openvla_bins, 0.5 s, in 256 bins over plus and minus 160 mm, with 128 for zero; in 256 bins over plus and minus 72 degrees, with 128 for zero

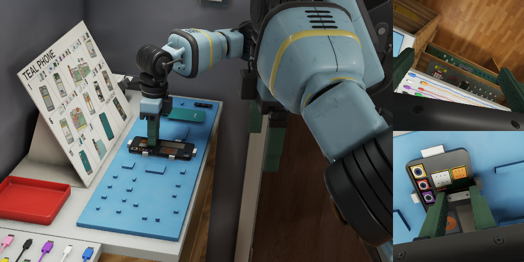R -111 16 1517, -5 90 44, 15 -43 89, 29. L 100 18 888, -7 89 45, 10 46 -88, 110. Base. Camera 744, 7 -89 -45

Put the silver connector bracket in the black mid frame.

128 129 129 128 129 127 77 128 128 128 128 128 128 255 128 128 128
